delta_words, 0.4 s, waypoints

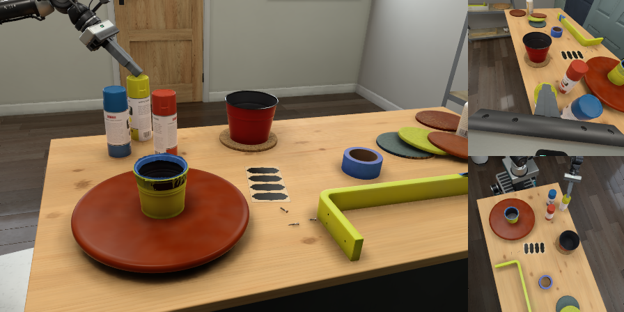R -268 361 1218, 72 69 -11, -17 1 -99, 0. Camera 574, 2 46 89, 100 -4 0

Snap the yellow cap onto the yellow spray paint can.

R down 6 near 1 tipleft 3 open 1
